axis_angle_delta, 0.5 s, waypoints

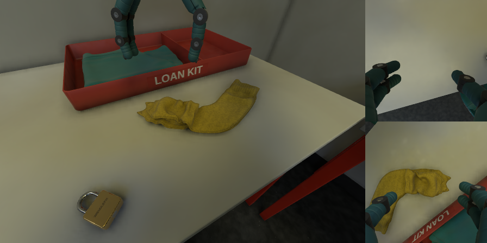R 393 -195 954, -9 11 -99, 78 62 0, 94, tips 0 -54 146, 12 58 147, -12 58 147. L 425 219 987, 15 -10 -98, -52 -85 1, 78, tips 0 48 146, 12 -47 147, -12 -47 147. Base. Head -40 45. Camera 170 -52 1046, 54 -46 -71, -64 -77 0

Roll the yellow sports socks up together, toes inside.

right position: 1.3 0.2 -2.0; rotation: -0.71 -0.59 -0.38 3.0; gripper: 8.6; thumb: 0.0 0.2 -0.1; index: 0.0 -0.8 -0.1; middle: 0.0 -0.8 -0.1
left gripper: 7.8; thumb: 0.0 0.0 0.0; index: 0.0 0.0 0.0; middle: 0.0 0.0 0.0
base: 0.0 0.0 0.0
